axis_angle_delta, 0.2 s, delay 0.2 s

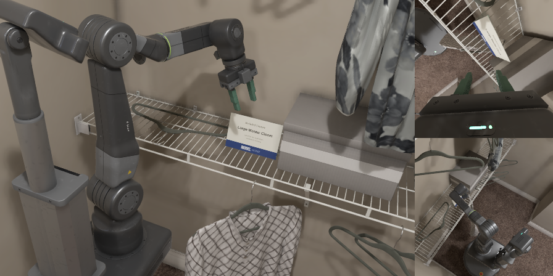R 425 -240 1267, 12 -31 -94, 84 -47 26, 55. Camera -620 -529 1813, 79 30 -54, 39 -92 6

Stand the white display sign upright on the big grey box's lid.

position: 4.0 3.4 -1.7; rotation: -0.42 0.61 0.67 17.6
